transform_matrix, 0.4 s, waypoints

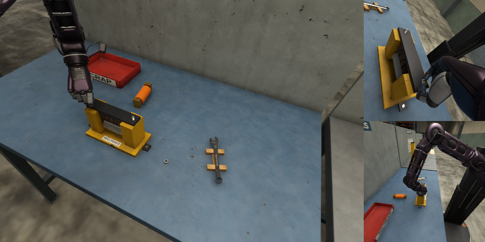R 157 -484 123, 0 -1 -100, -76 65 -1, 2, tips 15 28 90, 15 49 91, 6 38 53, -8 35 48, -18 34 43. Base. Camera -326 -208 573, 34 -60 -72, -84 -54 5
matrix: -0.652 -0.758 0.003 0.157 -0.758 0.652 -0.006 -0.484 0.003 -0.006 -1.000 0.123; gripper: 0.002; thumb: 0.015 0.028 0.090; index: 0.015 0.049 0.091; middle: 0.006 0.038 0.053; ring: -0.008 0.035 0.048; little: -0.018 0.034 0.043
base: 0.000 0.000 0.000

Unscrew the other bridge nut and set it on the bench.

matrix: 0.210 -0.978 -0.002 0.154 -0.978 -0.210 -0.008 -0.486 0.008 0.004 -1.000 0.124; gripper: 0.000; thumb: 0.015 0.034 0.087; index: 0.016 0.042 0.088; little: -0.018 0.035 0.043
base: 0.000 0.000 -0.001
